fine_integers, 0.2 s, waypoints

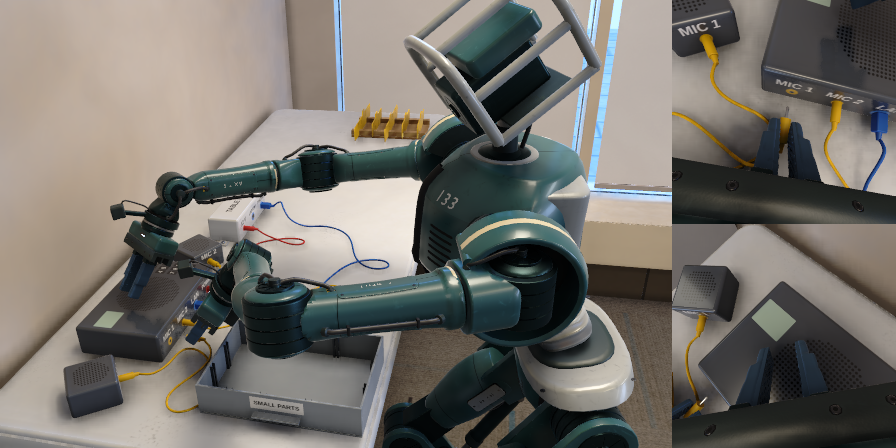R 697 -103 840, 43 41 -80, 69 -73 0, 26. L 563 -24 789, 58 -12 -80, -19 -98 1, 10. Base. Camera 247 964 1525, 4 -89 -46, -100 -3 -4
69699,-10273,84031,-25881,-10282,-8550,2558,56251,-2398,78892,29090,-2766,9554,1034,0,0,0

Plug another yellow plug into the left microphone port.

68141,-10358,83039,-26019,-10238,-8523,2558,57614,-2808,77501,29102,-2770,9543,0,-3,4,0
